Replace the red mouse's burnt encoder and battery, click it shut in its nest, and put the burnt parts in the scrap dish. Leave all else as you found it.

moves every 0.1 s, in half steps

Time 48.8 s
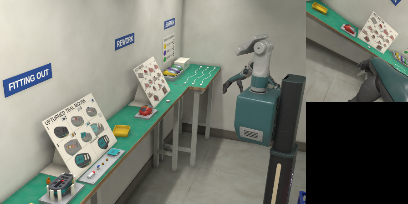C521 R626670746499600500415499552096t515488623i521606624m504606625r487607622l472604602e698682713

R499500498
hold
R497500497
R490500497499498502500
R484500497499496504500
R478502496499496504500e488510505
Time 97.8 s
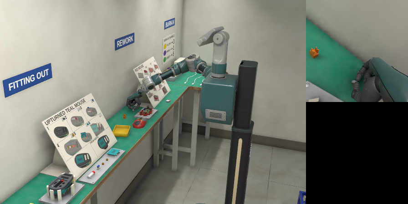C521 R472718792500600500406500534000t517536606i519554608m506545565r490541558l478541553e571637798

Rt500498500
Rt500497500i500502499
Rt500497501i500503500
Rt500495500i499508500m500500501r500500501l500500501
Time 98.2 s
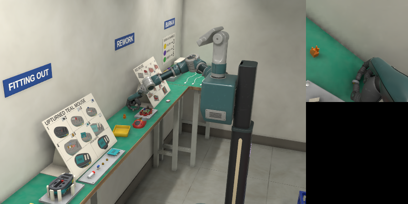C521 R472719792500600500406500534003t517533606i519557607m506545565r490541558l478541553e571637798

Rm500499505r500500503l501498503
Rt500498500i499505500m500499507r500500504
Rr500500504l501498503
R501496498m500500504r500501503l500500502
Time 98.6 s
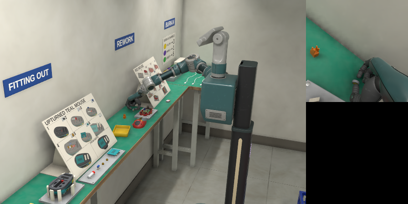C521 R472719792500600500406500534008t517530606i518563608m506544572r490541562l479539556e571637798

R501486498r500500502l500500502
R502472499m500500502r500500502l500500502
R503458497
R505448497r500499501l500500501
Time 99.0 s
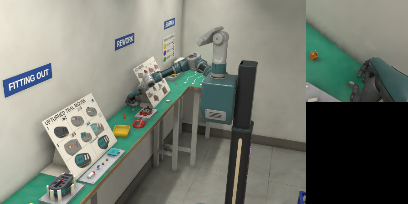C521 R473712792500600500406500534008t517530606i518563608m506543574r490541565l479539559e572635798

R521436494r500499501e527474506
R541430489l500500501e549470510
R568450483
R590482479r500500501
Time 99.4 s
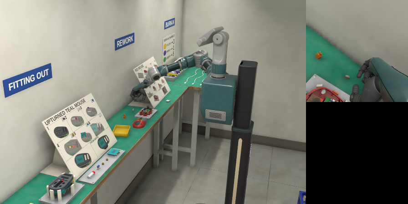C521 R483701789499600500406499534008t517530606i518563608m506543574r490540565l479539560e582630800

R594506478
R583520479
R550532486
R517542492
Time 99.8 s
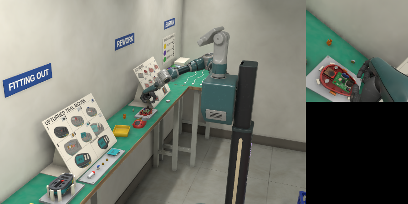C521 R498706786499600500406499534009t517530606i518563608m506543574r490540566l479539560e597635803

R501542496
R499532496
R501516496
hold
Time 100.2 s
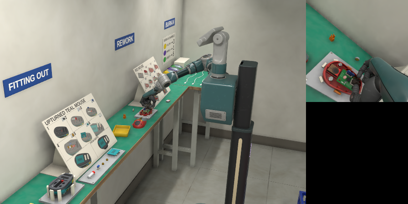C521 R497712786500600500406500534009t517530606i518563608m506543574r490540566l479539560e595637803

hold
hold
Rt500505500i500495500
hold
Ri500495500
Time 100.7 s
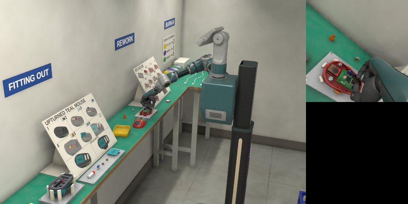C521 R497712786500600500406500534002t517534607i518559608m506543574r490540566l479539560e595637803

Ri500495500
Rt500501500i500499500
Rt501500498i501497498
Rt501506496i502492495m500500498r500500498l500501498
Rt502512492i503486491m500500497r500500497l501500497
Rt502514492i503485490m500500497l501501497
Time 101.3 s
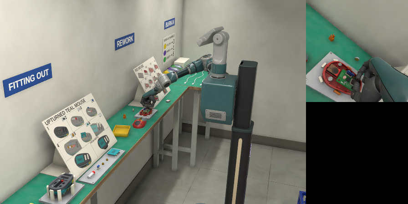C521 R497712786500600500406500534000t518536605i519557608m507544572r491540564l479539557e595637803

R503498497t502515492i503484490m500500497r500500497l501501497
Rm500500497r500500497
Rm500500497l500500498
Rm500500497r499500497l500500498
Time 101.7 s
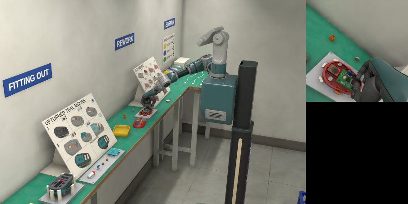C521 R497712786500600500406500534000t518536606i519557608m507544568r491540561l479540555e595637803

hold
Rm500500497r500501497l500501498
hold
R502498499
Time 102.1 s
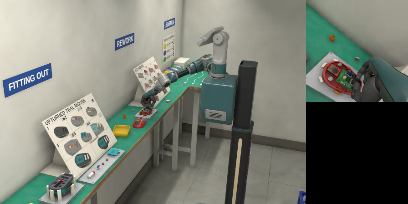C521 R497712786500600500406500534000t518536606i519558608m507544565r490541558l479541552e595637803

R502496499498500499500m500501498r500501498l500501499
R502492499
R502490499
R502484499
